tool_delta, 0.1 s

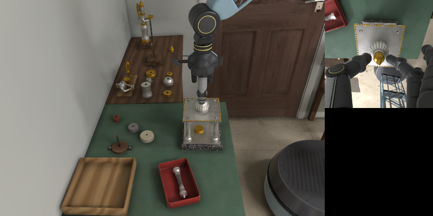R 97 587 805, -1 100 -1, 12 1 99, 33, tips 0 -29 176, 30 100 173, 0 27 178, -30 100 174. Camera 808, -5 62 78, 100 8 0

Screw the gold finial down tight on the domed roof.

R500500501500500451502t500499500i500516491m500501500r500516490
